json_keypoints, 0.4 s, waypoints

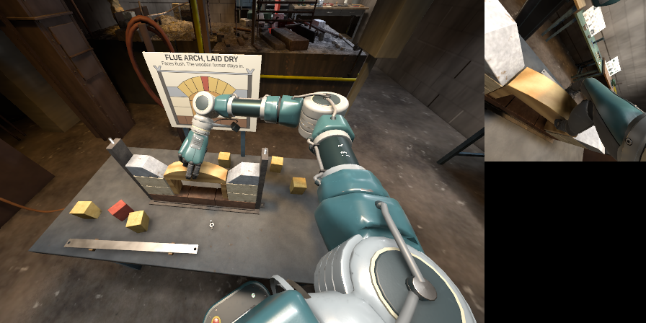R 520 -64 234, 21 29 -94, -83 56 -1, 44, tips 15 17 124, 23 75 126, 6 75 125, -11 43 56, -22 42 51. Base. Camera 124 -41 682, 58 -32 -75, -48 -88 0
{"arm": {"points": [495.7, -98.9, 346.5, 546.7, -82.2, 234.6, 494.0, -46.6, 233.9], "thumb": [15.3, 16.8, 124.4], "index": [23.3, 75.4, 125.5], "middle": [6.3, 75.4, 125.0], "ring": [-10.5, 43.3, 55.6], "little": [-22.1, 42.1, 51.0]}, "base": [0.0, 0.0, 0.000]}

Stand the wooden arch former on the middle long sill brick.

{"arm": {"points": [495.4, -98.6, 337.2, 540.6, -77.9, 225.2, 499.9, -50.4, 224.6], "thumb": [18.3, 56.6, 111.2], "index": [21.4, 55.5, 120.7], "middle": [5.4, 55.6, 118.4], "ring": [-10.3, 42.8, 55.6], "little": [-21.4, 41.2, 50.7]}, "base": [-0.1, 0.1, 0.000]}
